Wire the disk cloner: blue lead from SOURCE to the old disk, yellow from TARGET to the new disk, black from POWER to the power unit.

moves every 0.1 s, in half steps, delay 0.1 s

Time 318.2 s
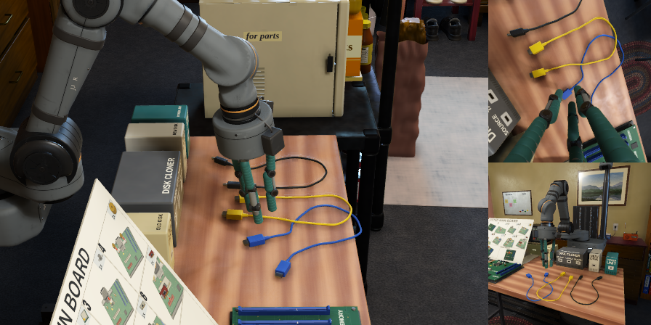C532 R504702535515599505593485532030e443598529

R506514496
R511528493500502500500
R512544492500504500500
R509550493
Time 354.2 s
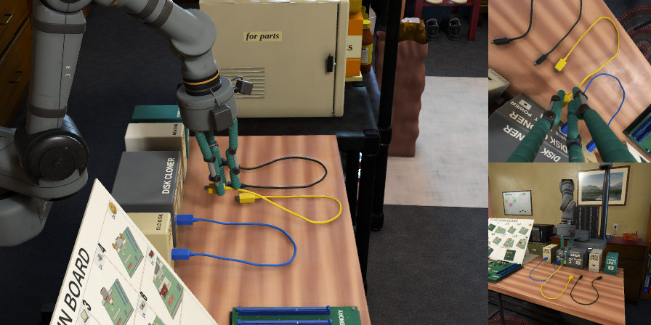C532 R487700553517599498598483493021e429595535

R471528498
R485522499502498501500
R494512500
hold
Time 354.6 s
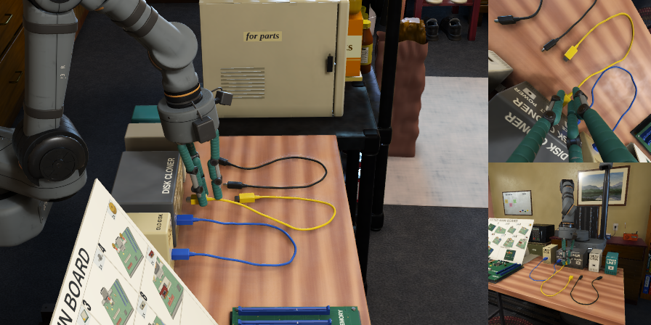C532 R480705552516599499599484498021e427594534

hold
R500500500
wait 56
R493500502500498500500
R486500503499496502500
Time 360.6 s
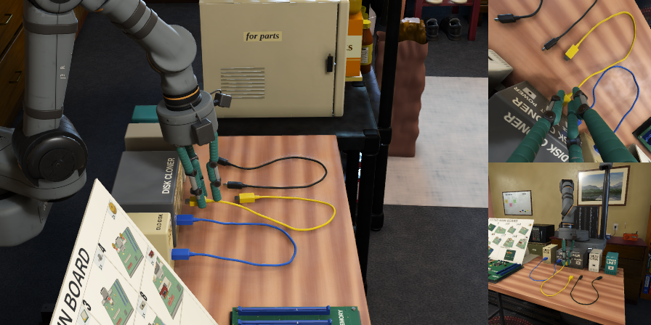C532 R479706552516599500599484498021e427594534

R484500503
R485500501
R483502500499502502500e495500490
R479502499500502506500e498502489
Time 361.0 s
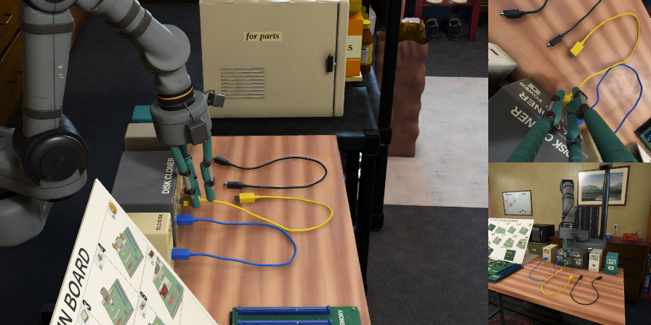C532 R476706552516599499599484500021e425594533

R472502496e497502492
R465504495499502508500e497500492
R459504495498504512500e500500496
R453506495499504515500e501502496
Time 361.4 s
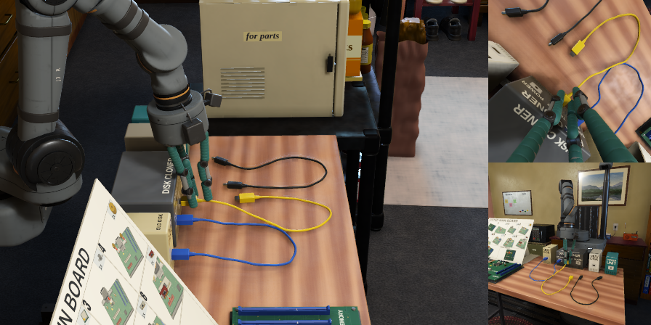C532 R475706552515599499599485499021e424594531

R459504495
hold
hold
hold
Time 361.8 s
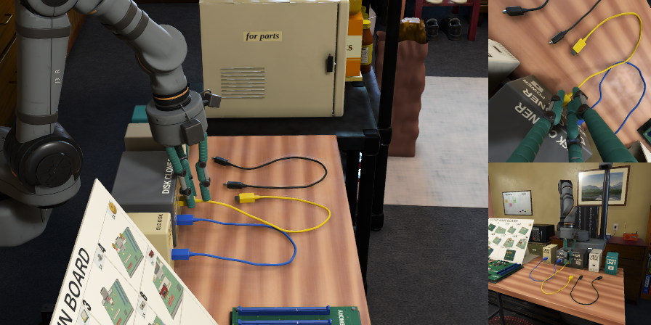C532 R474706552515599500599485499021e423594530

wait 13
R477502498498502506500
R496500500499500502510
R500500500500500500508
hold
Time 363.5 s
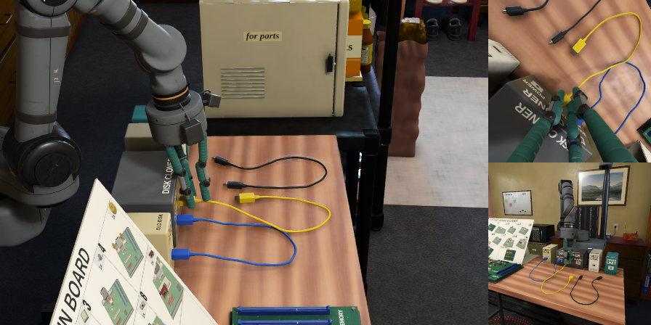C532 R474706552515599500599485499023e424594530

hold
R502500501
R502490501
R505480504
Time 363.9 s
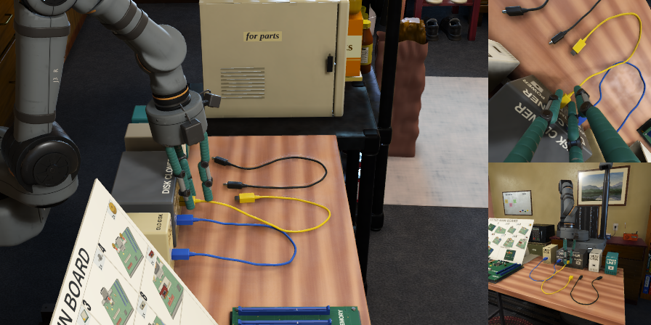C532 R474706552515599500599485499029e424594531

R519476512500498500500
R533478521
R548486531500496500500
R561494538498494499500
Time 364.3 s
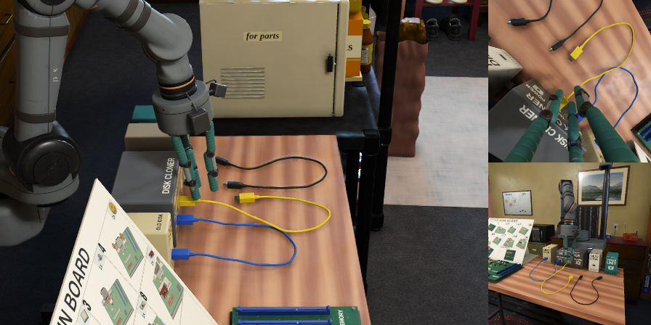C532 R478701555515599500599485500029e425594531

R571500544498492499500
R575506545501492498500
R564508539501494498500
R548508531501494498500
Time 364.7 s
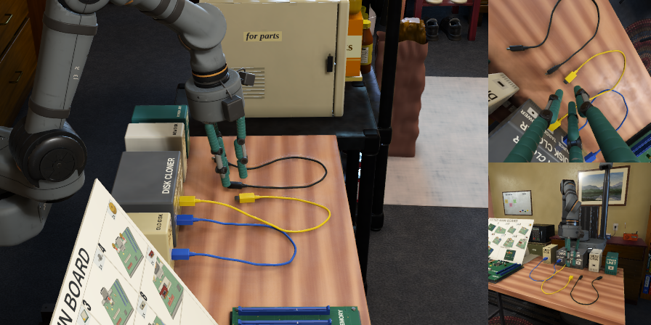C532 R493701564515599500599485505029e438597540

R533504521501494496500
R521502512
hold
R502500501
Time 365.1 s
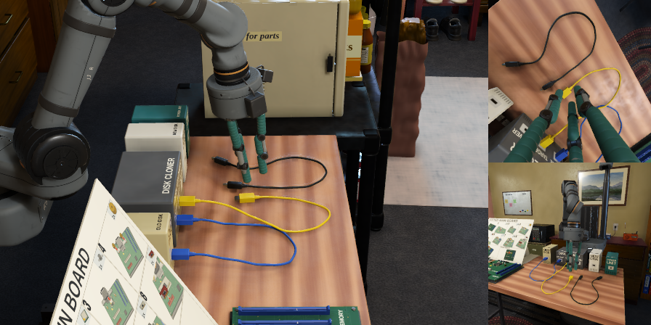C532 R501702569515599501598484509029e444600544

hold
hold
R503514497
R507528494
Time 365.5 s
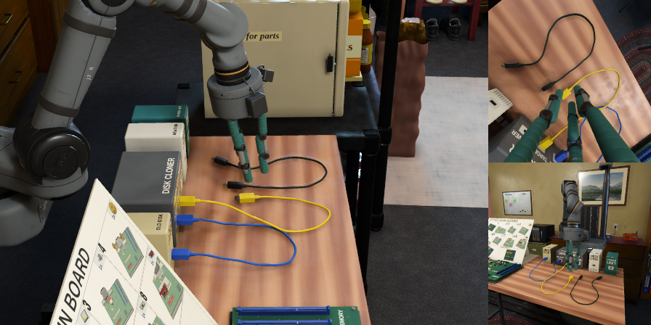C532 R501703569516599501598484508029e444600544

R509542493498502499500
R507548494
R501542496500502500500
R499526497
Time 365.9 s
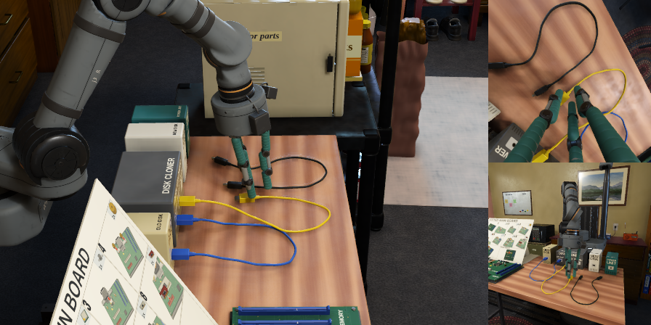C532 R503712567516599500598484508029e448603546

R500514500
R499508502500500500471
R502502501
hold
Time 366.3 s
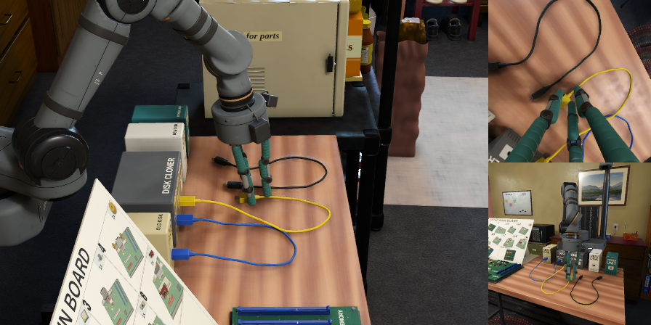C532 R503715567516599500599484507025e451604547

hold
hold
hold
hold
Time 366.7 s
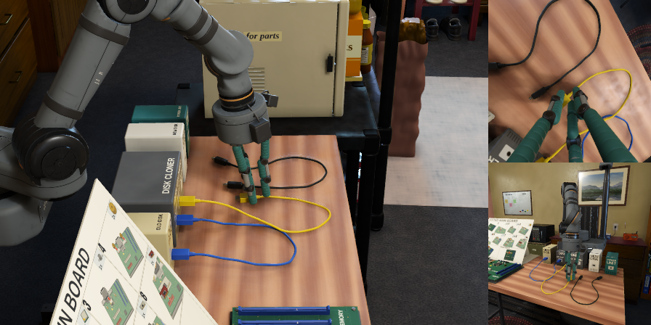C532 R503715567516599500598484507021e451604547

hold
hold
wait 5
R500488500
R500472500
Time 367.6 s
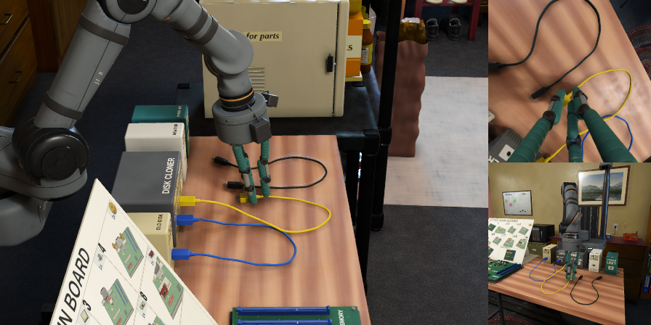C532 R503715567516599500598484507021e451604547

R499452504
R495442509500502500500
R482446519500504500500
R469460531499506502500
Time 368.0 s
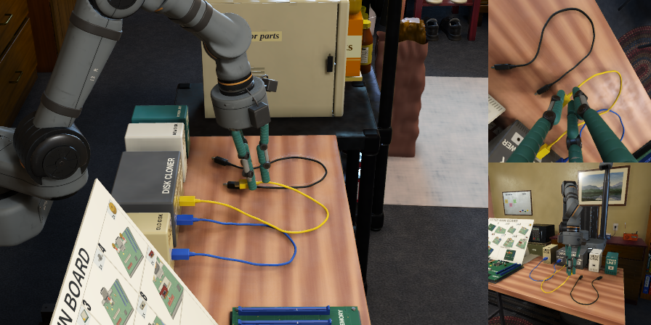C532 R502705568516599501598484506021e446601545

R454478549497506501500
R442492564499506502500
R437500566500506500500
R441506561
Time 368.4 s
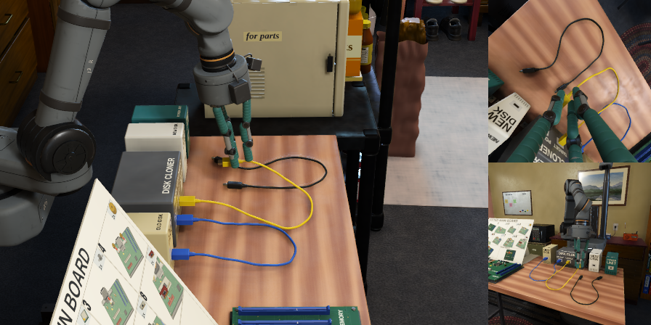C532 R493700578516599499599484502021e439598549

R450518547499504502500
R461530535
R477528521
R486520510
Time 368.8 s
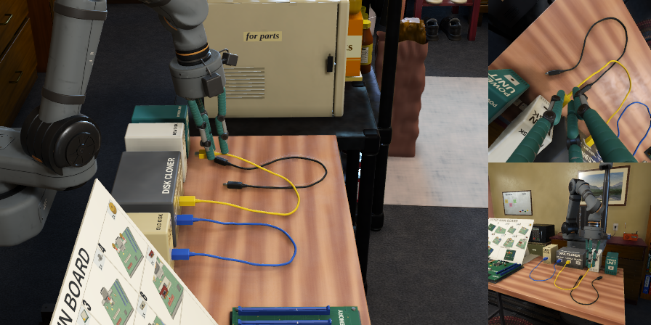C532 R482703589516599498599484499021e436597555

R492510503502502501500
hold
R500500500500500500500
hold
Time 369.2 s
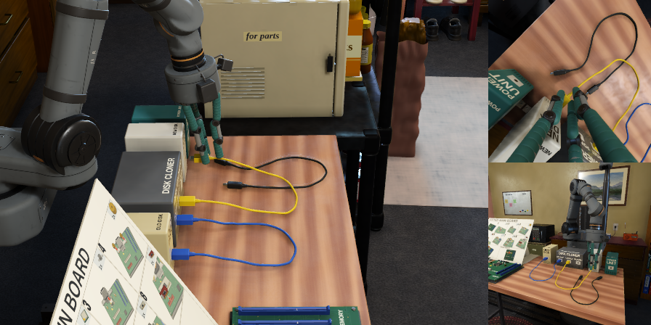C532 R480706591516599499599484498021e437598556

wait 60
R495500502
R489500502
R487500501
R485500501501500503500
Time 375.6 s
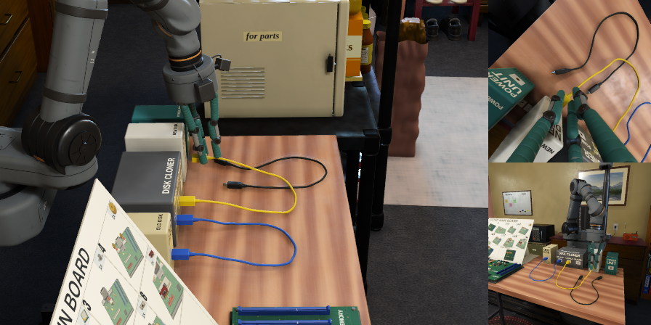C532 R479706591516599499599484498021e436598556

R483502500
R481502499500502504500
R475502497498504506500
R469502497497502507500
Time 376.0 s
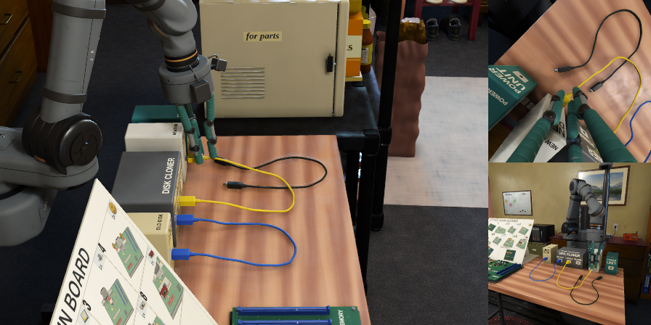C532 R477706591516599499599484498021e435597556

R463502497498502510500
R456504496498502512500
hold
hold
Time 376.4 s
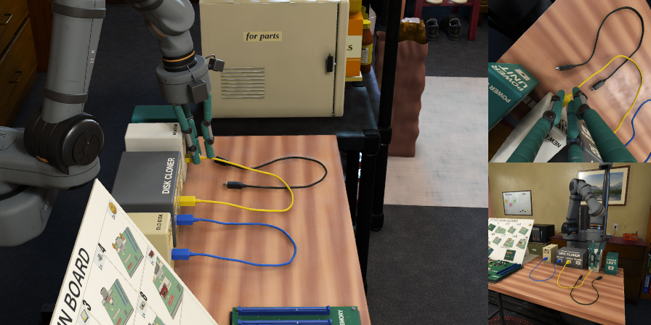C532 R475706591515599499599485498021e434597555

hold
hold
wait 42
R480502497500502504500
R496500499500500500510
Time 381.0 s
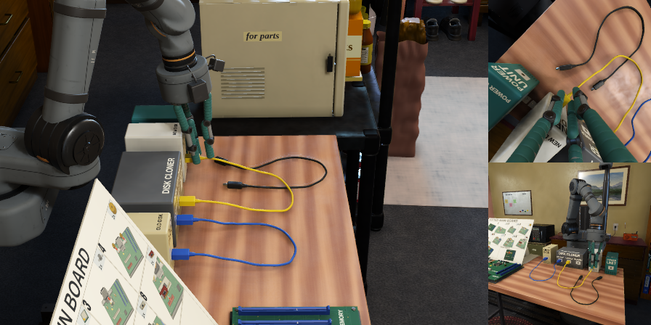C532 R475706591515599499599485498021e434597555

R500500500500500500508
hold
hold
R503500499499500502491
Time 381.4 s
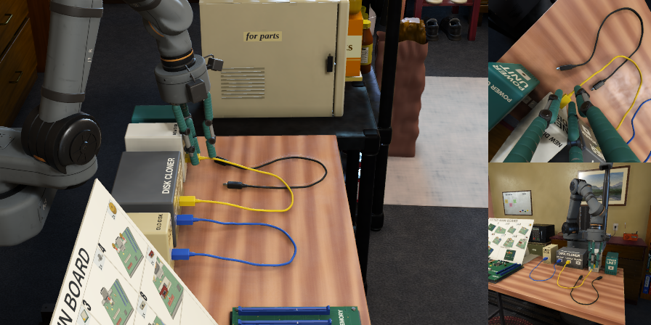C532 R475706591516599499599484498031e434597556

R503488499
R506478496500500500500
R519472488501502498500
R533472480501506498500
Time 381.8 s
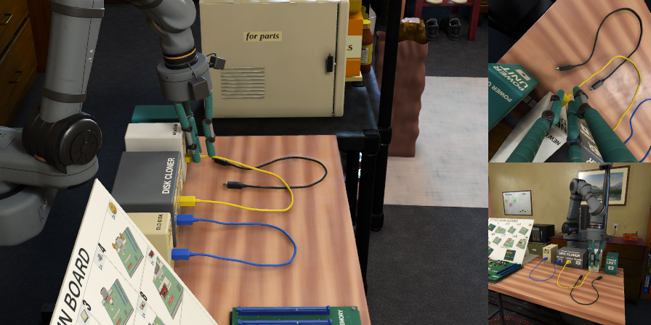C532 R476704591515599499599485498023e434597555

R549484472500508500500
R561500468500508500500
R561508468501510498500e531516490
R554510469501510498500
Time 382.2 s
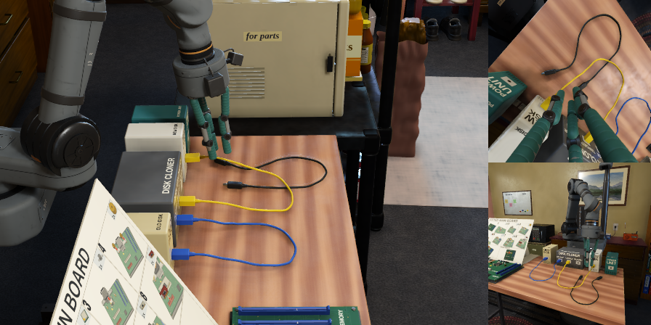C532 R486701585515599499599485493022e437597553

R539508476499506497500
R526504488499504497500
R512502496
hold
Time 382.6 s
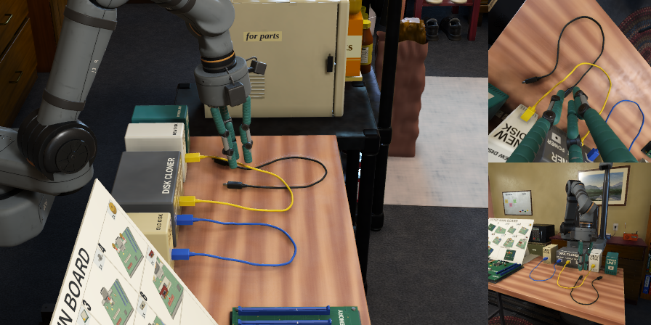C532 R495703580515599498598484487022e442600552

hold
hold
R501514496
R505528493
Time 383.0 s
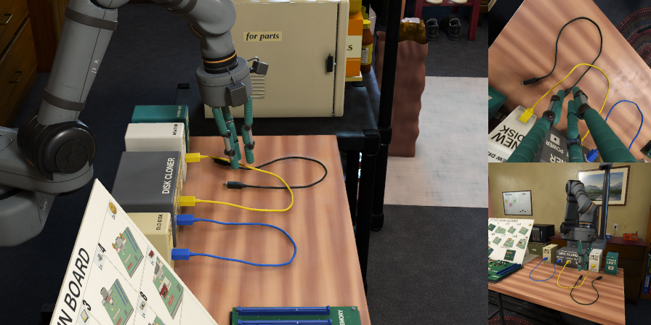C532 R495703580516599497598484487022e443600552

R505542491
R505548493500502500500
R501540496
R499526497
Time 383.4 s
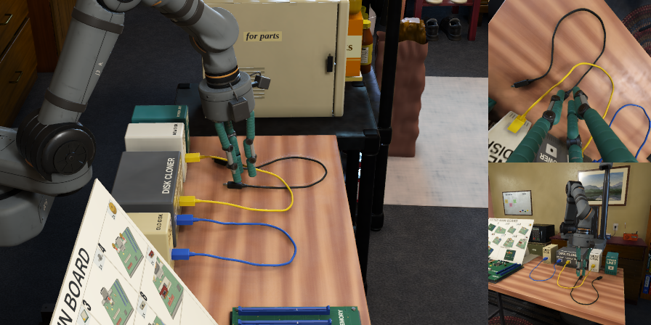C532 R496711578516599497598484486022e447602553

R498514499
R500506500500500500478
R502502501
hold
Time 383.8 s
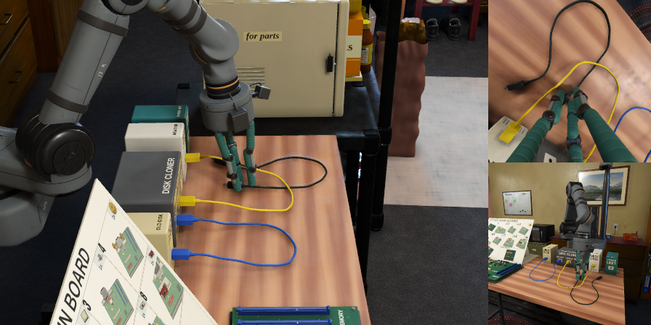C532 R496715578516599497598484486022e448604554

R502500501
hold
hold
hold
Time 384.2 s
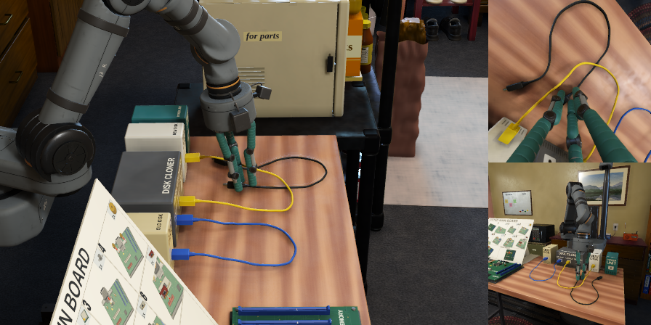C532 R497715578516599497598484486017e448604555

hold
hold
hold
hold
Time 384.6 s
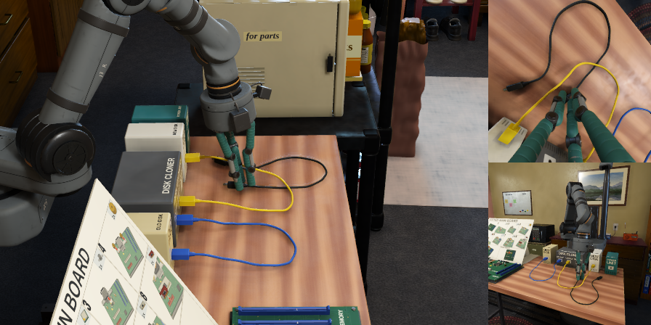C532 R497715578516599497598484486015e448604555

hold
hold
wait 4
R500486500
R498470499500498500500
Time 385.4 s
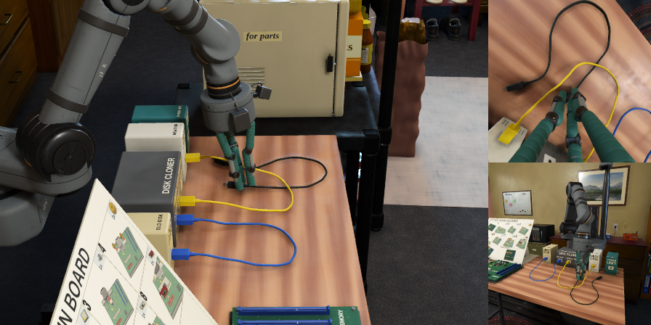C532 R497715578516599497598484486014e448604555

R497452497
R493442495500496500500
R482448487500492500500
R468462477500490500500
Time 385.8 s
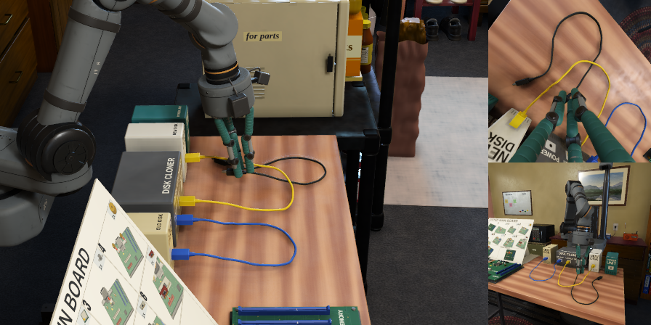C532 R496705578516599498598484488014e444600551

R453480465499492502500
R444496462499492502500
R446514467499492502500
R456528475499494502500
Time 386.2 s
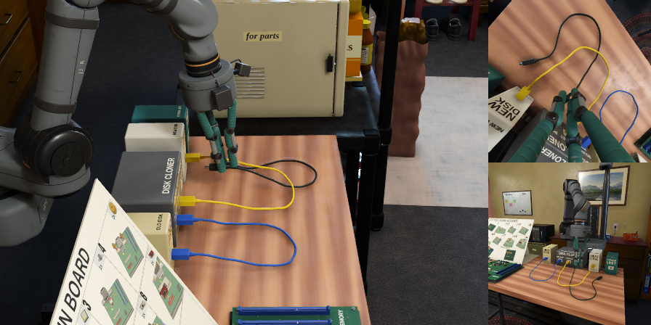C532 R487700571517599499598483495014e434596543

R471528485499496502500
R484522492
R493512497
hold
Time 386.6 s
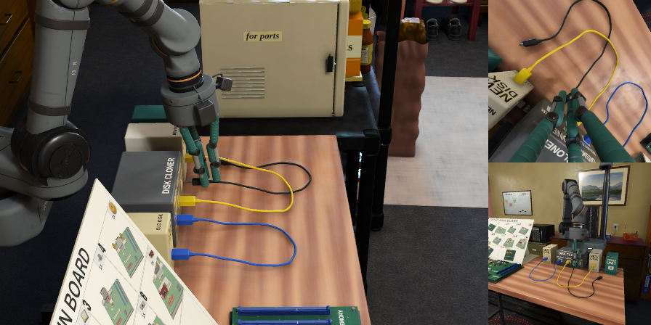C532 R480706567516599499599484498014e431596540

hold
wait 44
R494500500
R487500500500502500500
R485500499
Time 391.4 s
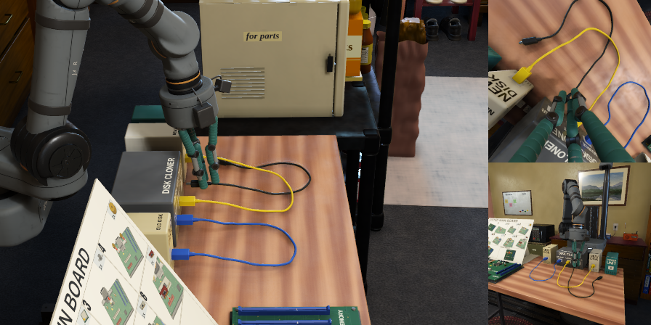C532 R479706567516599499599484498014e431596540

R485500499
R485502501499500502500
R479502499500502506500
R471504498499502508500
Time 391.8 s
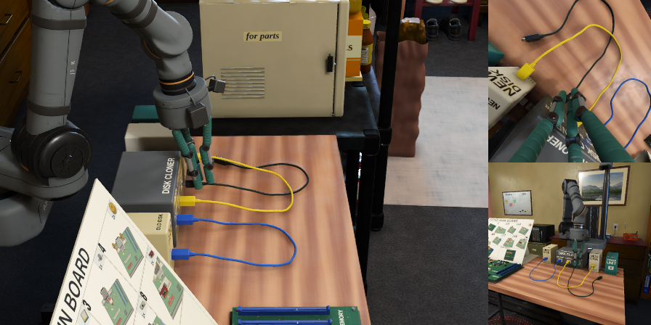C532 R477706567517599499599483498014e429595540

R465504495499502508500
R459504495498504510500
R455504494498504512500
R460504493
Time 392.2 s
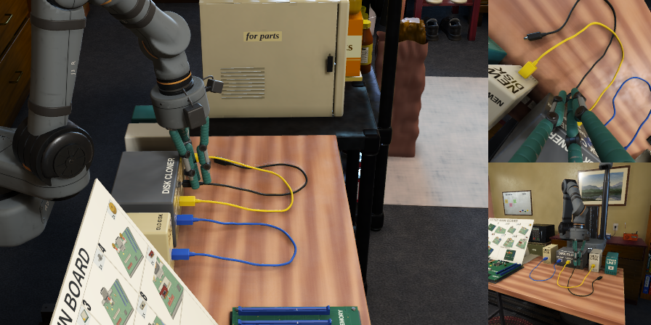C532 R475706567516599500599484497014e428595539

hold
hold
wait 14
R480502497498502506500
R496500500499500502510
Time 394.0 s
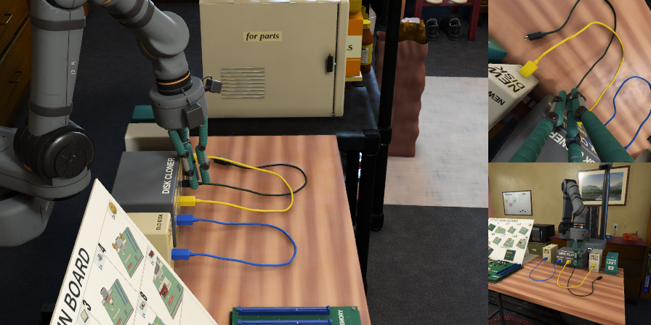C532 R475706567516599500599484497014e427595539

R499500502500500500508
hold
hold
R502498501
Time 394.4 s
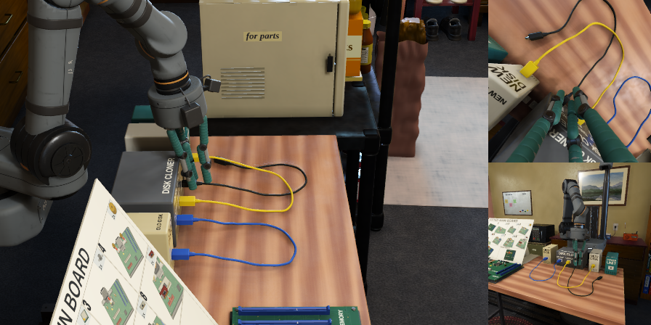C532 R475706568517599500599483497022e428595539

R501488503
R503480510500502500500
R512476526500506500500
R518478548500514500500
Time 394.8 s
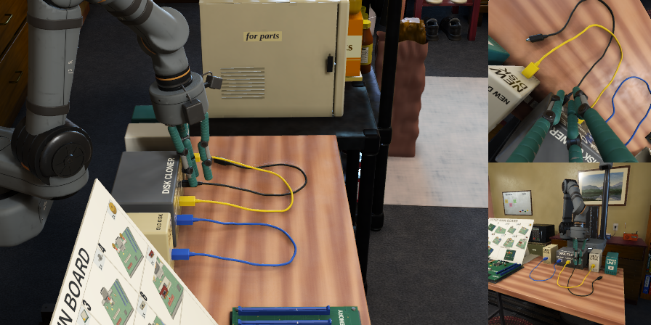C532 R475704568516599500599484496022e427595539

R525488569500522500500
R532498585500530500500
R536504593500536500500
R534506590498538499500
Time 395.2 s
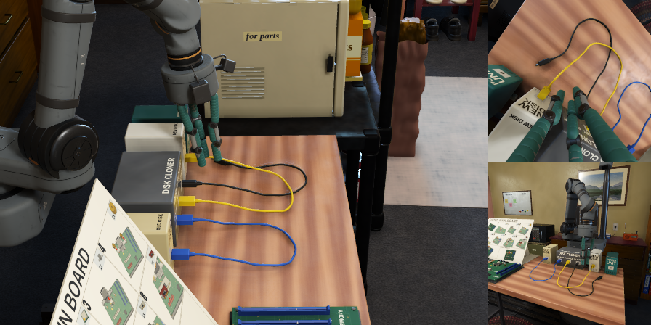C532 R480701582515599497597484480022e433596550

R529506577498534499500
R522508560501530498500
R515506540501524498500
R509504522501516498500
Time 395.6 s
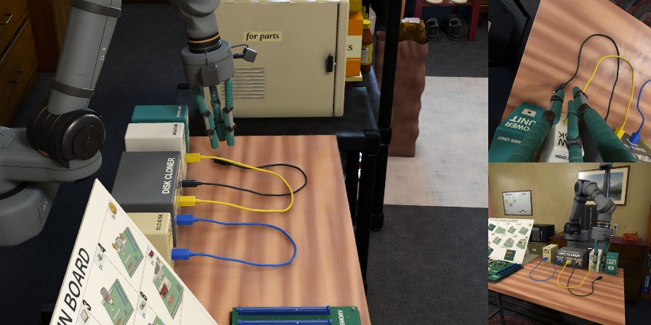C532 R487702599514599492588484456022e442601567

R505502510
hold
hold
hold
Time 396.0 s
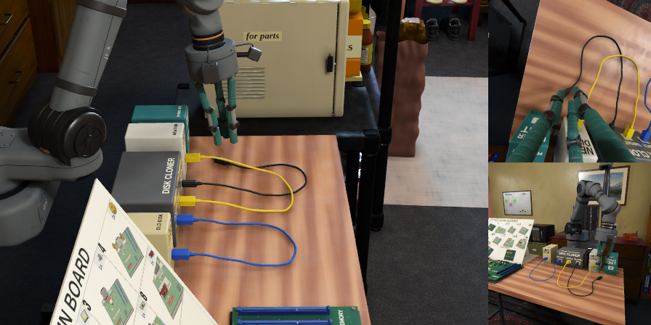C532 R488703602514599491585484449022e443602570

R501512496
R504526491502502501500
R504542491e515516499
R501548492
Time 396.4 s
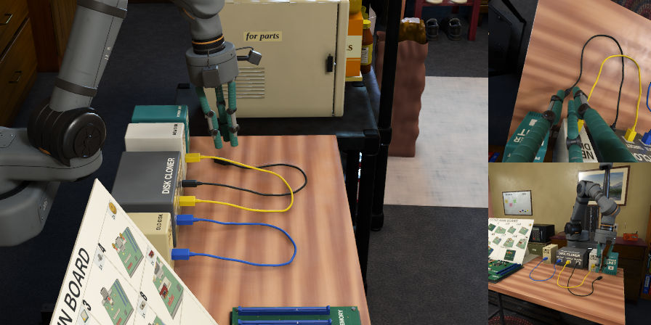C532 R488706601514599492585484449022e444603570

R500540496
R500526500
R500514500
R500506500500500500478
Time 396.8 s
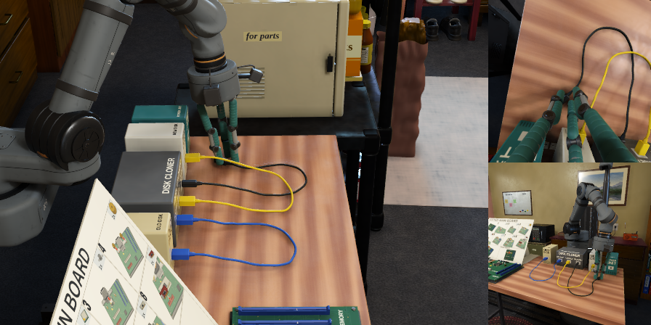C532 R488714600513599492584484449022e447606571

R501502498
hold
R503500499
hold
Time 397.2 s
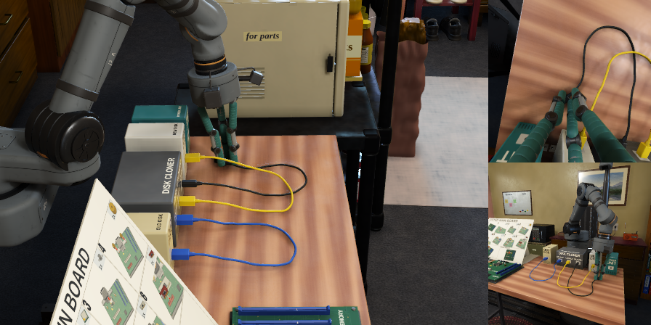C532 R489715600513599492584484449016e447606572

hold
hold
hold
hold
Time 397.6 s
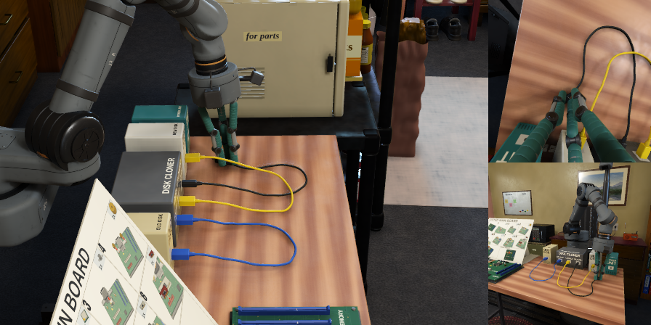C532 R489715600513599492584484449014e448606572

R500486500500498500500
R499470502500496500500
R499452504500490500500
R497442507500480500500
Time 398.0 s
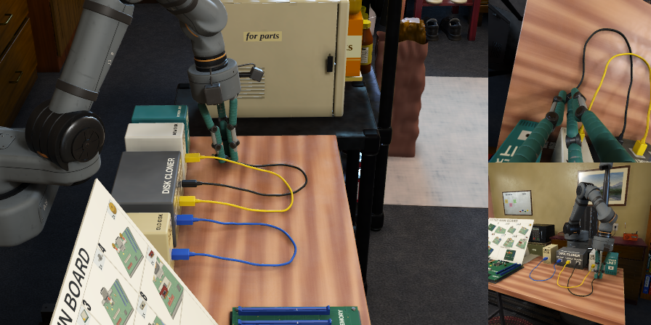C532 R489712600514599492585484450014e446605570

R494446517500470500500
R489460530500462500500
R482480542500458500500
R477496549500460500500
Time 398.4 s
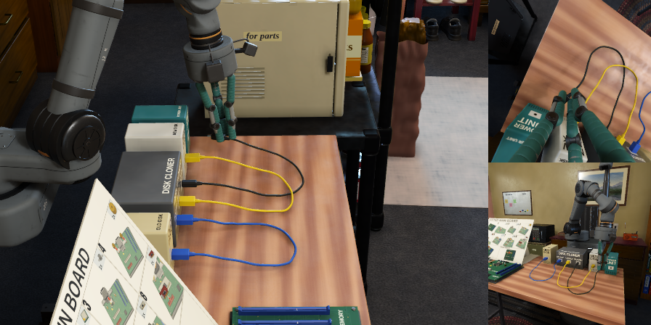C532 R487701604515599496594484469014e442601567

R475514544500466500500
R474528535500472500500
R480530520500482500500
R488522510
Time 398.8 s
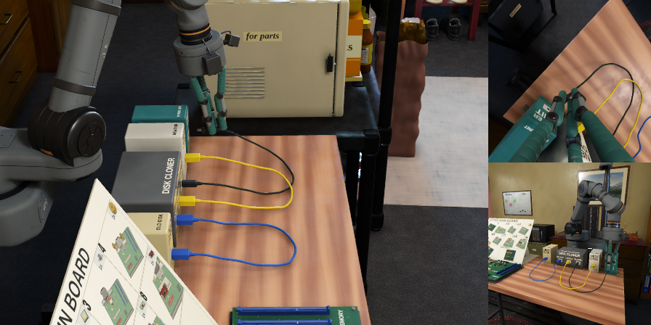C532 R482703613516599499599484495014e440602572

hold
hold
R501500498
hold
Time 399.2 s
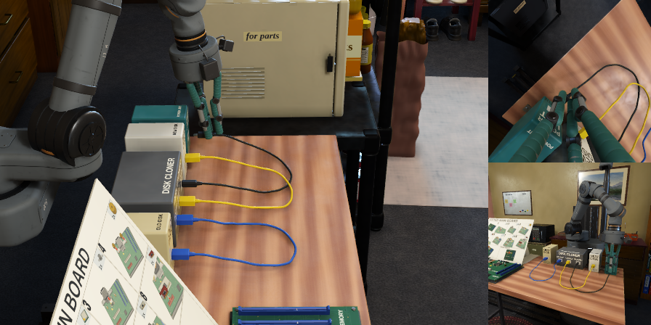C532 R480706615516599500599484498014e440603573

R498502499
R493502502500498500500
R487500501500496500500
R485500501499496502500
